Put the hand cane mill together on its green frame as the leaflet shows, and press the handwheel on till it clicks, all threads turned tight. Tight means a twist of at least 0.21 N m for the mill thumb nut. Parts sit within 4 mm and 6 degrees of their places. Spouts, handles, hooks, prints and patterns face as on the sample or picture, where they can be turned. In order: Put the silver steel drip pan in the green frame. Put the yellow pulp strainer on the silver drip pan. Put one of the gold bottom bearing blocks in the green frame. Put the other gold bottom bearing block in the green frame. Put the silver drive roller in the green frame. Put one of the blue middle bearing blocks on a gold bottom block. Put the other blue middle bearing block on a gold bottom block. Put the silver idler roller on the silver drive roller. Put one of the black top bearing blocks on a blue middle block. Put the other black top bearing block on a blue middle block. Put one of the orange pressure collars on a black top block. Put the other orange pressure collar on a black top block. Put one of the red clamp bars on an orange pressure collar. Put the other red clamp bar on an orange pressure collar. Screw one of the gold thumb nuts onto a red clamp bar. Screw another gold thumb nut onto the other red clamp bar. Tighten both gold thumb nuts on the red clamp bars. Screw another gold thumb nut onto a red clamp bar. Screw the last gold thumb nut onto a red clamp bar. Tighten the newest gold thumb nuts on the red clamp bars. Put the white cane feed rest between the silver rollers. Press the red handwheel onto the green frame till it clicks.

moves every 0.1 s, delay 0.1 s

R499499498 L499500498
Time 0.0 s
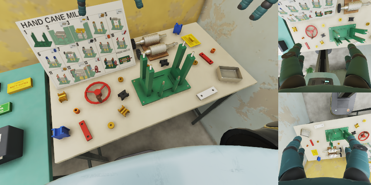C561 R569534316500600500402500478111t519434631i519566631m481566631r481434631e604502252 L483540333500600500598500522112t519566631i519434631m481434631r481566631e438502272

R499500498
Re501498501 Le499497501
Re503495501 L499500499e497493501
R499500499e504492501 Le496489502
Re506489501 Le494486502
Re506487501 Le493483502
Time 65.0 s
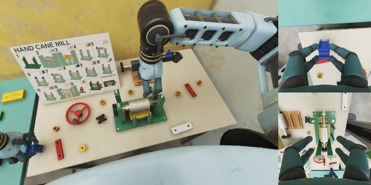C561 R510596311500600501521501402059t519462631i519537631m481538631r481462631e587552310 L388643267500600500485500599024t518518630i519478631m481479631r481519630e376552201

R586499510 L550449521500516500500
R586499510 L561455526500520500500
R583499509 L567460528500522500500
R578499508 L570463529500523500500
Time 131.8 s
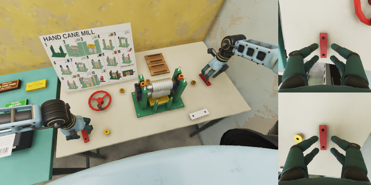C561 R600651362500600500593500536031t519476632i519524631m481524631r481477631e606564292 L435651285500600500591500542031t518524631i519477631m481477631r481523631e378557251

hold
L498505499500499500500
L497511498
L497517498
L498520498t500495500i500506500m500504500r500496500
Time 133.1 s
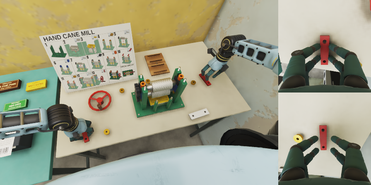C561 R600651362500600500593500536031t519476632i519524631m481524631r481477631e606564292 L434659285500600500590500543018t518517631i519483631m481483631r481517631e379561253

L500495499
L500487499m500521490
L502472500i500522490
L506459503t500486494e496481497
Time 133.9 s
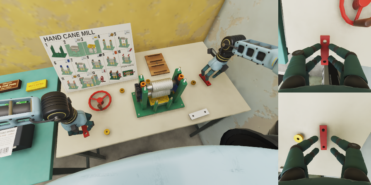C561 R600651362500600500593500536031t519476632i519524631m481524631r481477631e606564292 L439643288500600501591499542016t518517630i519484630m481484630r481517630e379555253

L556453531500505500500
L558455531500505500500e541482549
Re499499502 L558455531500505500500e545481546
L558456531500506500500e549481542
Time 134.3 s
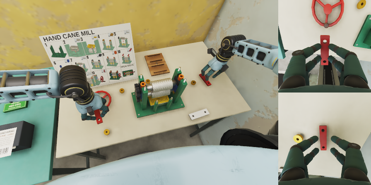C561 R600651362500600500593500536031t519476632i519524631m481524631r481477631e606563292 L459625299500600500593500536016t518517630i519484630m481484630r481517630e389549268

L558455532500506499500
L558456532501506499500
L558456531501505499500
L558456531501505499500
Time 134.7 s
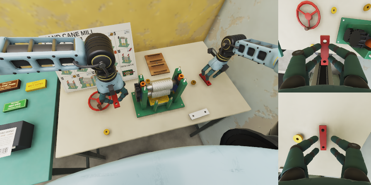C561 R600650362500600500593500536031t519476632i519524631m481524631r481477631e606563292 L478610309499600500595501530016t518517630i519484630m481484630r481517630e406542281

L557458530501505499500
L555463530501505499500
L546480525501504499500
L536498520501503499500
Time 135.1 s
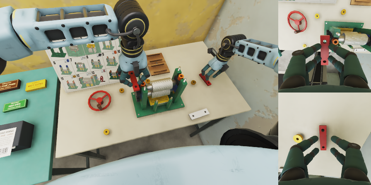C561 R600650362500600500593500536031t519476632i519524631m481524631r481477631e606563292 L495598318499600499597501525016t518517630i519484630m481484630r481517630e425538288

L521511512
L510516506501501500500
L502513502
L499508500
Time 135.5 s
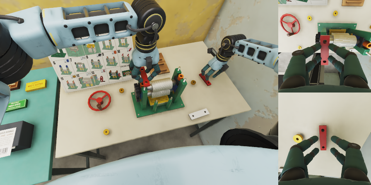C561 R600650362500600500593500536031t519476632i519524631m481524631r481477631e606563292 L505600324500600499597501522016t518517630i519484630m481484630r481517630e435540290

L499504499
L499502499
hold
hold
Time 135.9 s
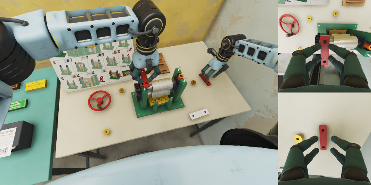C561 R600650362500600500593500536031t519476632i519524631m481524631r481477631e606563292 L505602324499600500597501522016t518517630i519484630m481484630r481517630e436541290

hold
L497502497501500499500
L495505496
L495508496501501500500
L496510498
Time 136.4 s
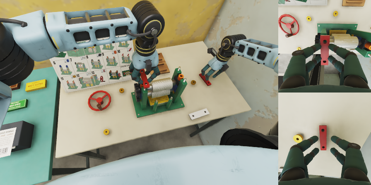C561 R600650362500600500593500536031t519476632i519524631m481524631r481477631e606563292 L504603324500600500597500522016t518517630i519484630m481484630r481517630e435541290

L498513499
L499516499
L499515498
L499511498
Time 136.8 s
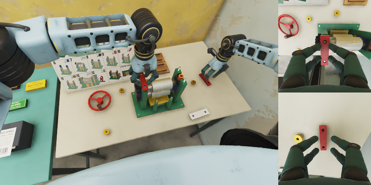C561 R600650362500600500593500536031t519476632i519524631m481524631r481477631e606563292 L504606324500600501598500521016t518517630i519484630m481484630r481517630e435543290

L499506498
hold
hold
R497504498 Lt500489496i500517493m500516493r500483493
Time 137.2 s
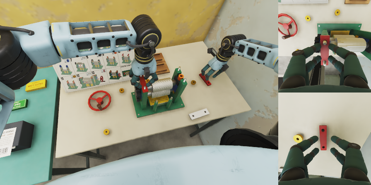C561 R600650362500600500593500536031t519476632i519524631m481524631r481477631e606563292 L504610324500600501598500521016t518517630i519484630m481484630r481516630e435544291

R495510498 L499500499t500496499i500506498m500505498r500494498
R495517498 L499499499t500501500i500499500m500499500r500501500
R497521498t500506500i500494500m500495500r500505500 L499498499t500503500i500497500m500497500r500503500
R499519498 L499492499t500504500i500496500m500497500r500504500
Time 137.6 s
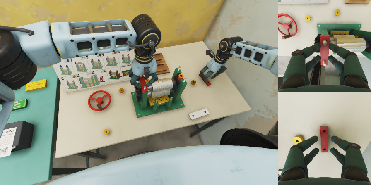C561 R599654362500600500593500536031t519477632i519524631m481524631r481477631e605564293 L504610324500600501598500521019t518518631i519482631m481482631r481518630e435544291

R499514499t500506500i500494500m500495500r500505500 L499483499501499500500t500500499i500500499m500500499r500501500
Rt500504500i500495500m500495500r500505500 L497469500501495500500t500504500i500495500m500495500r500505500
Rt500505498i500494498m500494498r500506498 L495459501501488500500t500505500i500495500
R500501498t500510496i500485494m500486495r500514495 L490460506501472499500t500505501i500494501m500495501r500505501
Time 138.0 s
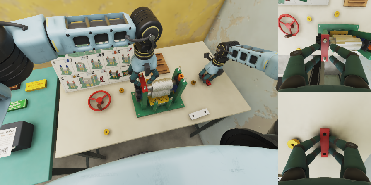C561 R599659362500600500593500536019t519483632i519518632m481518631r481482631e603566294 L503604324500600502597500524026t518521630i519479631m481479630r481522630e434542290

Rt500515493i500477489m500478490r500522490 L486468510502457499500m500497501
Rt500515494i500476489m500478490r500522490 L482483514503446498500
R499499498t500515494m500478490 L479495515503441498500i500499500m500498500r500501500
R499493498 L478505515503439498500m500499500
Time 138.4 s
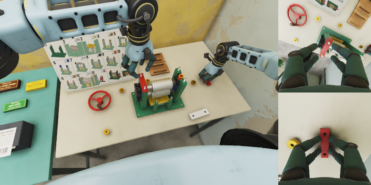C561 R599659362500600500593500536016t519485631i519517631m481517630r481484630e603567294 L499594328500600504575497566034t518525631i519475631m481476631r481525631e432536289

R498485498 L478511515504438497500
R496467497 L479515515504438497500
R491451494 L479518514504439496500e492501499
R479439487500501500500 L479520514504439495500
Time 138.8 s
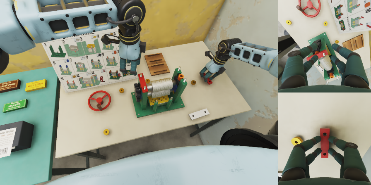C561 R598653361500600500593500536016t519485631i519517631m481516630r481484630e605565292 L492598333500600508515493599035t518525631i519475631m481475631r481525631e427536288

R466434480500503500500 L479523514504439495500
R454435474499504500500 L478527515504439494500
R447438470499505500500 L478531515504438493500
R444441468499505500500 L479536515504438493500
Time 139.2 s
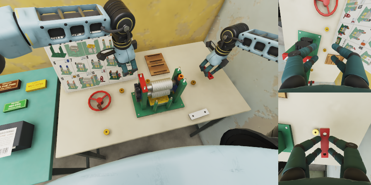C561 R587633355500600501594500534016t519485631i519517631m481516630r481484630e612557286 L485606339499599511448490585035t518525631i519474631m481475631r481526631e425538288

R442442467499505500500 L479542515505438492500
R442442466499505500500 L480553514505441492500
R442442467499505500500 L481563513505445492500
R442443467499505500500 L484568510504455493500
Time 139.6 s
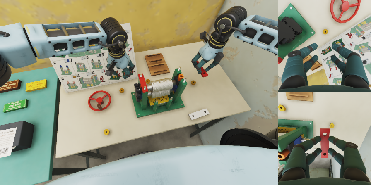C561 R569614345500600501596499528016t519485631i519517631m481516630r481484630e614553283 L479621345499599515405494531035t518525631i519474631m481475631r481526631e423544289

R444447468499505500500e489489518 L488568507503467495500
R449461470499504500500e487491520 L493558503502480497500
R457478474499503500500e487494518 L496545500501489498500
R470498481499502501500 L498531499501495499500
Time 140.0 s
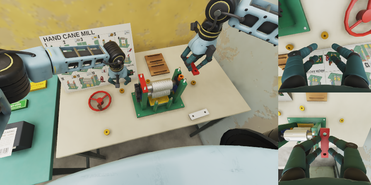C561 R553600337501600501597499523016t519485631i519517631m481516630r481484630e612550287 L476641347498599517400499496035t518525631i519474631m481475631r481526631e426556289

R483511489 L499520499
R492513495 L500511499
R497509497
R498505498
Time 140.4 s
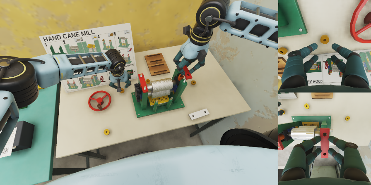C561 R546601333500600500598500522016t519485631i519517631m481516630r481484630e609550290 L475650347498599517400500491035t518525631i519474631m481475631r481526631e428561289

hold
hold
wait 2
R499502499501500500500
R498505500502499500500
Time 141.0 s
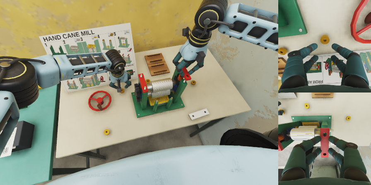C561 R545603333500600500598500522016t519485631i519517631m481516630r481484630e609551290 L475650347498599517400500492035t518525631i519474631m481475631r481526631e428561289

R498508499
R498510499
R499513499
R499515499
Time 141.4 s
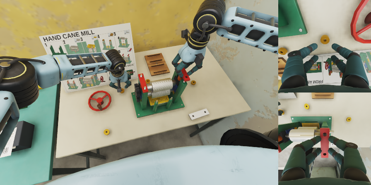C561 R545605333500600501597500522016t519485631i519517631m481516630r481484630e609551290 L475650347498598517400500492035t518525631i519474631m481475631r481526631e428561289

R499514499
R499510498
R499506498
hold
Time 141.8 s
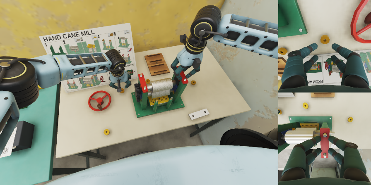C561 R545610333500600501597500523016t519485631i519517631m481516630r481484630e609553290 L475650348498598517400500492035t518525631i519474631m481475631r481526631e428561289

hold
Rt500511496i500482492m500483493r500516493 L499505498500499500500
R500499499t500504499i500494498m500494498r500506498 L498511498500498500500
Rt500499500i500501500m500501500r500499500 L498517498500497500500
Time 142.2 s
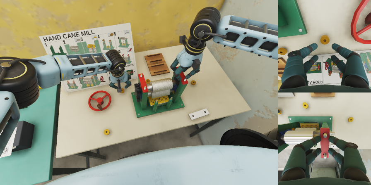C561 R545610333500600501597500523016t519484631i519517631m481517630r481484630e609553290 L475651347498599517400500491035t518525631i519474631m481475631r481526631e428562289

R500497499t500497500i500503500m500503500r500497500 L499520498t500495500i500505500m500505500r500495500
R499492499t500495500i500504500m500505500r500495500 L500518498
R500484499 L499514498501499500500t500495500i500505500m500505500r500495500
R505470502t500497500m500502500 L499508498t500495500i500505500m500505500r500495500
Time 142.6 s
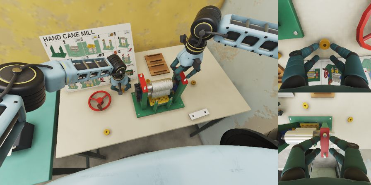C561 R545609333500600501597500523024t519480631i519521631m481521631r481480631e609553290 L475657347498599517401500489027t518521631i519478631m481478631r481522631e430566288

R512458505t500498500i500502500m500501500 Lt500498499i500504499m500503499r500497499
R521452511499500499500m500501500r500499500 Lt500494498i500512496m500510497r500490497
R527454514 Lt500489496i500519493m500516494r500484494
R526464514 Lt500486495i500523491m500519492r500481492
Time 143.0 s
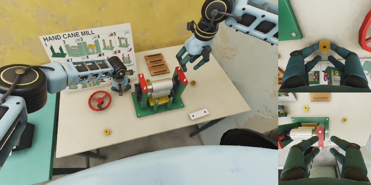C561 R549598335500600501597500522028t519478631i519523631m481522631r481478631e610550289 L475658347498598517401500488024t518520631i519480631m481483630r481517630e431567288

R520474510r500499500 L499499499m500513494
R511486505 L499493499t500484495i500523491m500509496r500490496
L499484498t500487496i500520493m500506498r500494498
L500466498t500492498i500513496m500500501r500501501
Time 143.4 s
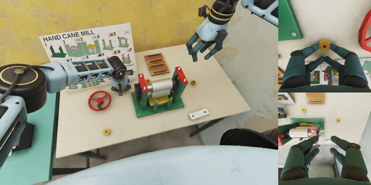C561 R556588339500600500597500523029t519478631i519523631m481523631r481477631e611548288 L475658347498598517401500488021t518518630i519481631m481494626r481506626e430566288

L501449498t500494498i500512496m500498501r500503501
R499499498500500500500 L504433497500501499500t500493498r500502501
L508422495t500492497i500514495m500501499r500499499e487455502
L514417493499502500500t500490497i500517494m500504498r500496498
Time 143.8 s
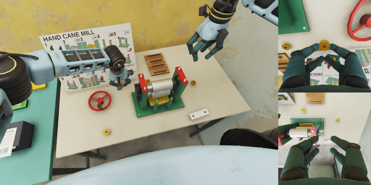C561 R556588339500600500597500523029t519478631i519523631m481523631r481477631e611548288 L476641347498598518401500489022t518518631i519480631m481492628r481508628e426558289

L520416490499504500500t500488496i500519493m500506497r500493497
L528419487499505500500t500486495i500522491m500508496r500492496
L534424484500506500500t500485494i500524489m500509495r500490495
L540431481500506500500t500486495i500523490m500508496r500492496
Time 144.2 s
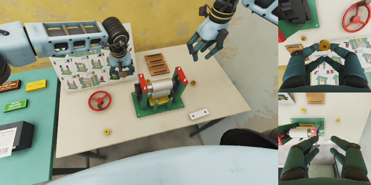C561 R556588339500600500597500523029t519478631i519523631m481523631r481477631e611548288 L483614344499598518400500492021t518518631i519481631m481494627r481506627e424543289

L543439480500507500500i500522491
L542455480499507500500t500487495m500507497r500493497
L537472483499506500500
L525494488
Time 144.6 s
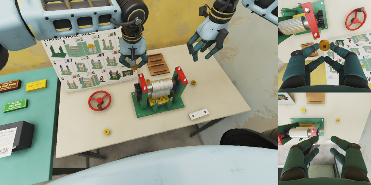C561 R556588339500600500597500523029t519478631i519523631m481523631r481477631e611548288 L497596338500598518400500500020t518518630i519481631m481494627r481506627e430534288

R499499499 L514509492500502500500
L506514496
L502510497500501499500t500488496i500521492m500506497r500494497
L500505498
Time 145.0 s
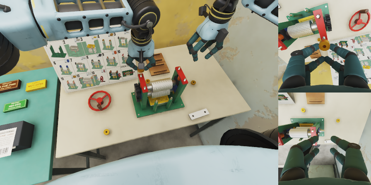C561 R556588339500600500597500523029t519478631i519523631m481523631r481477631e611548288 L502598336500598517400500502020t518518630i519481631m481494627r481506627e435534289

L499502498t500492498i500515495m500501500r500499500
Lt500495499i500510497m500496502r500504502
hold
L499500499i500509497m500496501r500504501
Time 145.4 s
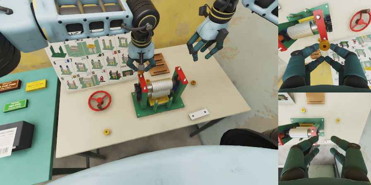C561 R556588339500600500597500523029t519478631i519523631m481523631r481477631e611548288 L502599336501598517400500503022t518519631i519481631m481492628r481508628e435534289

hold
Lt500495498
Lt500494498
Lt500493498i500511497m500502500r500498500
L499500499i500512496m500503499r500497499
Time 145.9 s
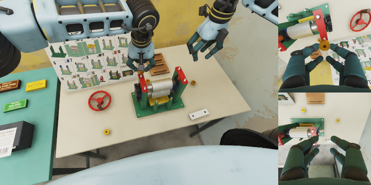C561 R556588339500600500597500523029t519478631i519523631m481523631r481477631e611548288 L502599336501598517400500503022t518519631i519481631m481489629r481511629e435535289

L499503500499500501500
L500508501498500501500
L500511501
L500513500i500511496m500499500r500501500
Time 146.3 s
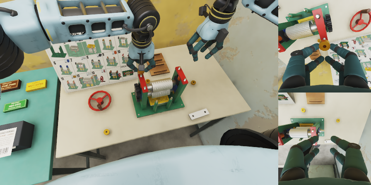C561 R556588339500600500597500523029t519478631i519523631m481523631r481477631e611548288 L502600336500599516400500503022t518519631i519481631m481492628r481509628e435535289

L499512499
L499511499
L499509499
L499507498500502500500
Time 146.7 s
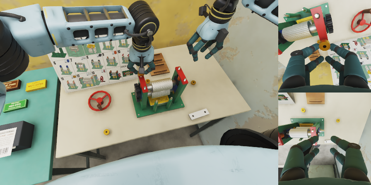C561 R556588339500600500597500523029t519478631i519523631m481523631r481477631e611548288 L502605336500599515400500503022t518519631i519481631m481491628r481509628e436537290

L501504498500512500500
L503502498500525500500t500493498i499512497m500502500r500498500
L505500496500544500500t501492497i499514495m500504499r500496499
L507500494500559500500t501491497i499516495m500505498r500495498
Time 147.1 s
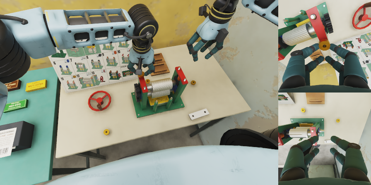C561 R556588339500600500597500523029t519478631i519523631m481523631r481477631e611548288 L503606336502599515402499519021t518518631i519481631m481491628r481509628e436539290

L508500492500569500500t500490497i499518494m500505498r500495498
L507500490500574500500i499518494
L504500488500575500500m500505498r500496498
L502500487500576500500i499517494m500503499
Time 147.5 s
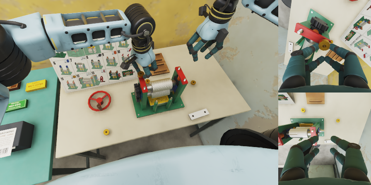C561 R556588339500600500597500523029t519478631i519523631m481523631r481477631e611548288 L506606334512599509442499582020t518517631i519481631m481494627r481507627e434542290

L499500487500576499500t501492498i499515495m500501500r500499500
L497500487500576499500t501493498i499513496m500499500r500501500
L494500488500575499500t501494498i499512496m500498500r500502500
L492501489500575500500t500495498i499510497m500497501r500503501
